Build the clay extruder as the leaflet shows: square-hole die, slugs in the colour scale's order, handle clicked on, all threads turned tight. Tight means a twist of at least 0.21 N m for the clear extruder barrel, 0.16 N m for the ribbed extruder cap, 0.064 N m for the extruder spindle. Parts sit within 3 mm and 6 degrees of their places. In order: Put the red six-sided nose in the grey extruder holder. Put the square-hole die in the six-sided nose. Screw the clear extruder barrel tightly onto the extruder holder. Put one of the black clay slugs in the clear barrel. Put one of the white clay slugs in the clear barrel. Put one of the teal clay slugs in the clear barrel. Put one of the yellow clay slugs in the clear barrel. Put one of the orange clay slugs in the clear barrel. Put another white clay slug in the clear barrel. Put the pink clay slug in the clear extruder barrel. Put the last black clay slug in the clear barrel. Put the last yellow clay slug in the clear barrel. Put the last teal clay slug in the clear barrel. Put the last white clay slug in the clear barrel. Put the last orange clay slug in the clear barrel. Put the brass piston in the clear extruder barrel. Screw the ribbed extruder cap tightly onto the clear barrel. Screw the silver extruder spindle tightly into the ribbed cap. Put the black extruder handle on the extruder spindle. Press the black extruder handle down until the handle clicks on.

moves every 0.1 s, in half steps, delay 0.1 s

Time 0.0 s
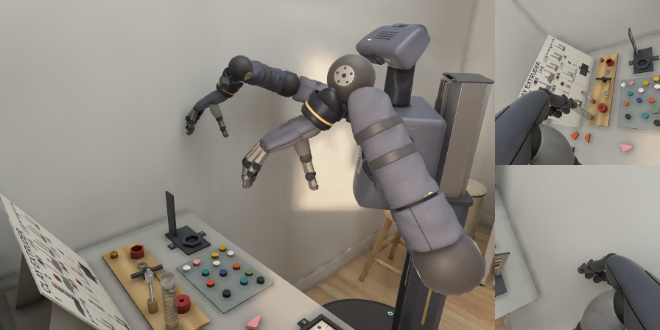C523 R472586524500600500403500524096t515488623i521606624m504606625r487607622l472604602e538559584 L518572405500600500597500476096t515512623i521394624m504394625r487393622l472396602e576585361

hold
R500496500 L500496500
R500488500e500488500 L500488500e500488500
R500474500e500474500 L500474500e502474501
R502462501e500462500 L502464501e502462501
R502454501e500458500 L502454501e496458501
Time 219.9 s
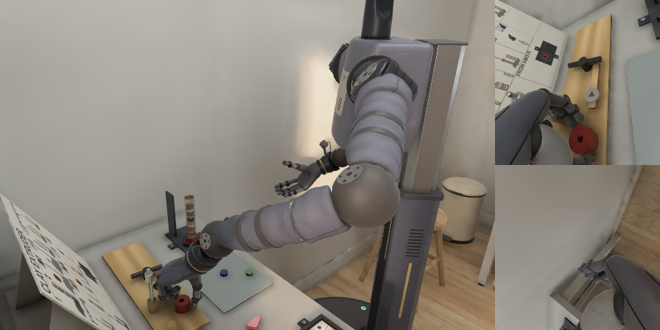C523 R534636553403489478483595527096t515488623i521606624m504606625r487607622l472604602e652582574 L465652415500600500594500465048t515484624i523422625m506422625r490460566l479461560e545562369

hold
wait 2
Lt500495500i500505500m500505500
hold
Lt500495500
Lt500496500i500505500m500504500
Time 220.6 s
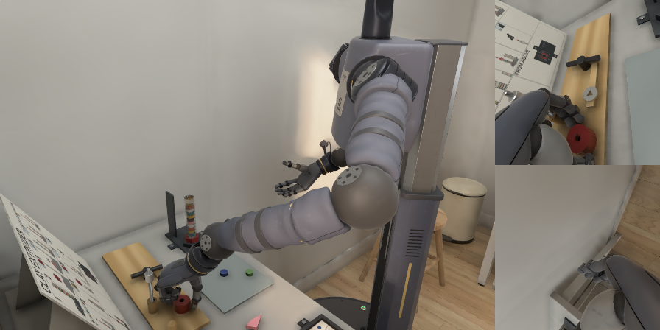C523 R534636553403489478483595527096t515488623i521606624m504606625r487607622l472604602e652582574 L465652415500600500594500465041t515481624i523425625m506425625r490460566l479461560e545562369

Lt500496500m500504500
Lt500496500i500504500m500504500
Lt500501500i500504500m500501500
Lt500501500i500505500m500499500
Lt500497500i500501500m500501500
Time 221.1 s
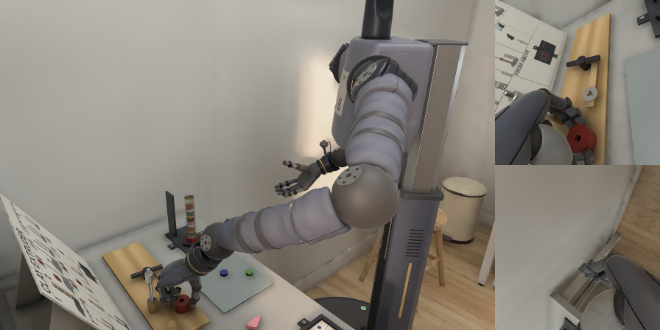C523 R534636553403489478483595527096t515488623i521606624m504606625r487607622l472604602e652582574 L465652415500600500594500465034t515479625i523431625m506429625r490460566l479461560e545562369

Lt501490498i500501499m500504499r500500498l500500498
Lt501488498i500501499r500500497l501500497
Lt501491498
L499490502500498500500i499504499r500500497l501500497
L500474504500496500500t500491498i499505499m500505498r500500497
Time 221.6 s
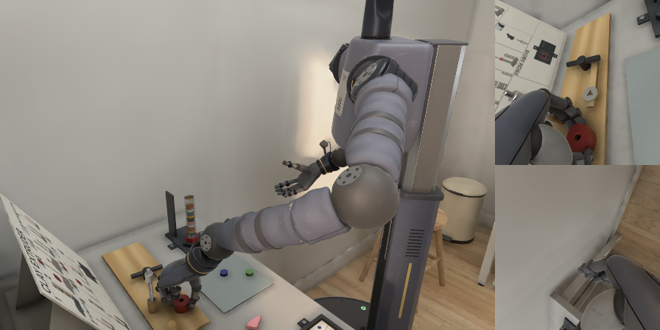C523 R534636553403489478483595527096t515488623i521606624m504606625r487607622l472604602e652582574 L465652415500600500594500465032t515476624i524430625m506429625r490460563l479461557e545562369

L507460523500492500500l500500498
L517452553500486500500t500490498m500506498r500500497l500500498
L525448577500482500500l500500498
L527444586500480500500t501488498i500506499r500500497l500499498
L524442589500478500500t501486497m500507498l500499498
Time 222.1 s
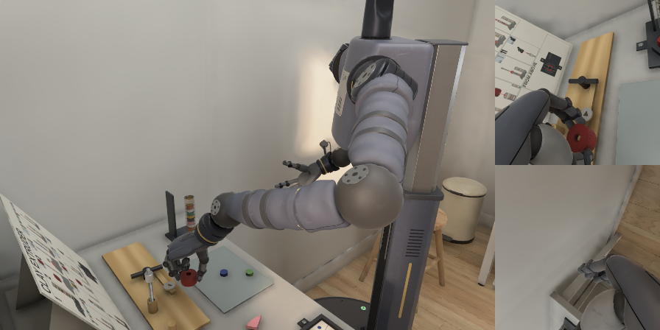C523 R534636553403489478483595527096t515488623i521606624m504606625r487607622l472604602e652582574 L469641427500600500597500477031t515476624i523431625m506429625r491460559l479461554e546562368

L519442594500478500500i499507499r499499498e463530526
L510442594500478500500l500499498e448536539
L501440594500478500500e437542552
L491440593501478498500r500499499l500499499e428544567
L481442591499480497500e420540579
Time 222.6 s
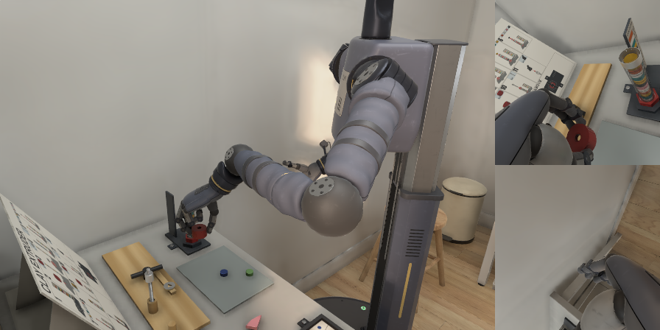C523 R534636553403489478483595527096t515488623i521606624m504606625r487607622l472604602e652582574 L472625452499600500600501497031t515476624i524431625m506429625r490459557l478459551e536571377

L473444589498480499500e416530591
L466444588498478499500r500498499l500499500
L464452583500478500500
L469468574500478500500
L477492551500480500500
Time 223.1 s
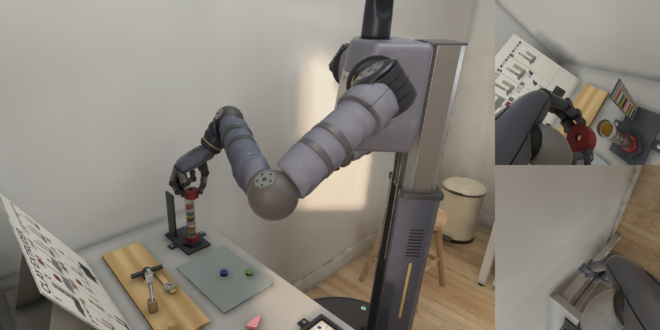C523 R534636553403489478483595527096t515488623i521606624m504606625r487607622l472604602e652582574 L464610476500600500599500517031t515476624i524431625m506429625r490457556l478458551e514578401

L490518526500488500500
L497526507500494500500
L500516500
hold
hold
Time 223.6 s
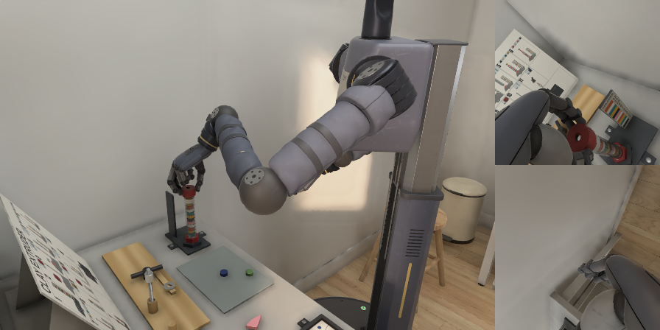C523 R534636553403489478483595527096t515488623i521606624m504606625r487607622l472604602e652582574 L462613481500600500597500526031t515476624i524431625m506429625r490457556l478458551e510581412

hold
L500504500501500503500
L500506500
L503508499501500503500
L502508501501500503500
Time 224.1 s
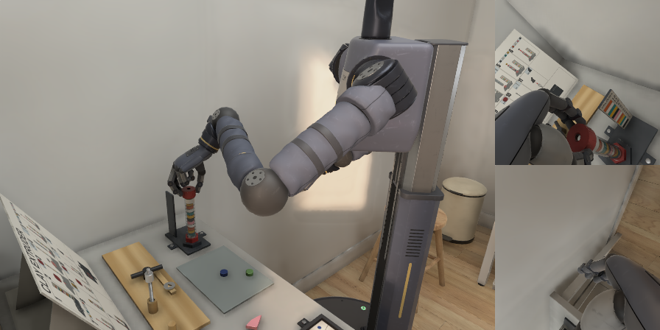C523 R534636553403489478483595527096t515488623i521606624m504606625r487607622l472604602e652582574 L462614481499600501597501526031t515476624i524431625m506429625r490457556l478458551e511581411

L502508501
L500508500502500501500
hold
hold
L500500500
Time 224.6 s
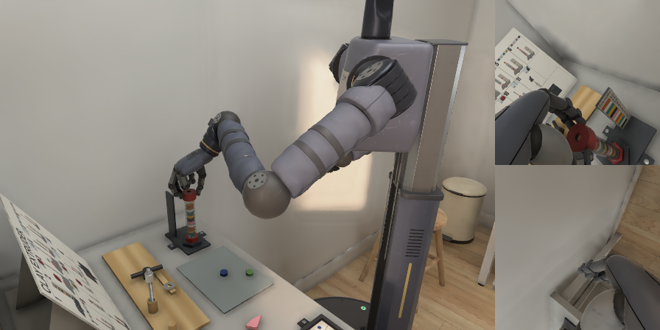C523 R534636553403489478483595527096t515488623i521606624m504606625r487607622l472604602e652582574 L462616481498600502597502526031t515476624i524431625m506429625r490457556l478458551e512583411

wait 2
L500504500497500496500
L499506502
L499504502497500496500
L500502500498506499500
L500502500500542500500e506480461
L500502500500582500500
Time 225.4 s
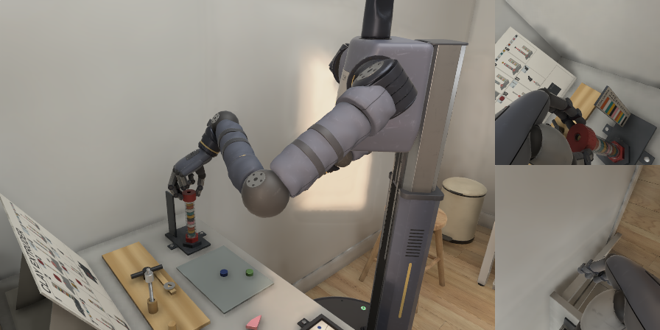C523 R534636553403489478483595527096t515488623i521606624m504606625r487607622l472604602e652582574 L462617482500600500597500524031t515476624i524431625m506429625r490457556l478458551e512582411

L501502498500600500500
L503502499501602498500
L502502501501602498500
L501502503502600501500e497434461
L501502503502592501500e481418475
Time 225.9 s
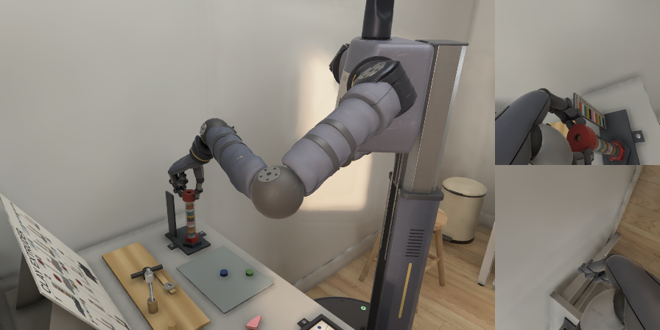C523 R534636553403489478483595527096t515488623i521606624m504606625r487607622l472604602e652582574 L462617482501600499582499443031t516476624i523431625m506430625r490457556l478458551e516573395

L499502497503584499500e476434495
L497502496501580498500
L498502499500580500500t499486497i499507498m500506499
L501502503500582500500
L501504503501590498500
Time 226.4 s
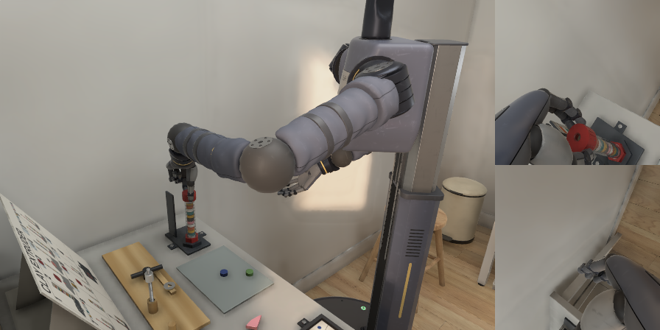C523 R534636553403489478483595527096t515488623i521606624m504606625r487607622l472604602e652582574 L462617481500600499517499401030t516476624i523431625m506430625r490457556l478458551e510560394

L502502501501598498500
L502502501500602500500
L502504501500604500500e457494590
L502504501498604499500e458482595
L500502500498600499500e462476597
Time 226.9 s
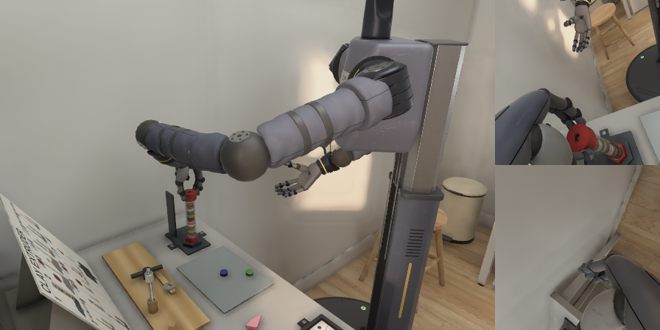C523 R534636553403489478483595527096t515488623i521606624m504606625r487607622l472604602e652582574 L462617482499600501434500425030t515476624i523432625m506430625r490457556l478458551e500562413

L500502500498570499500
L500502500498530499500
hold
hold
hold
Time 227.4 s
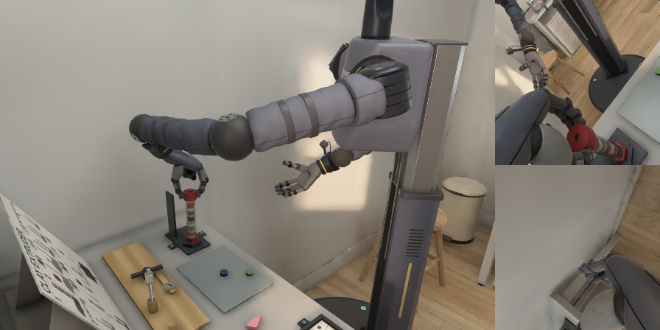C523 R534636554403489478483595527096t515488623i521606624m504606625r487607622l472604602e652582574 L462617482500600501406500466030t515476624i523431625m506430625r490457556l478458551e495558426

hold
Lt499488497i499506498
Lt500495499i500502499m500502499
Lt500501500i500499500m500499500
L500502500500492500500t500502500i500498500m500498500
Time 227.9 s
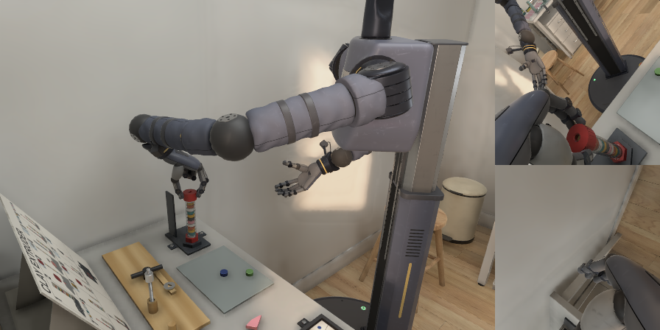C523 R534636553403489478483595527096t515488623i521606624m504606625r487607622l472604602e652582574 L462617481500600500406500466031t515477624i523431625m506429625r490457556l478458551e495558426

L502502501500458500500t500503500i500497500m500497500
L500502500500420500500t500504500i500496500m500496500e522510426
L499500497500400500500t500507500i500493500m500494500r500502504l501502502
L499498497500396500500r500501503l500501503
L500498500502398501500t500503500r500502507l501502506e543500412
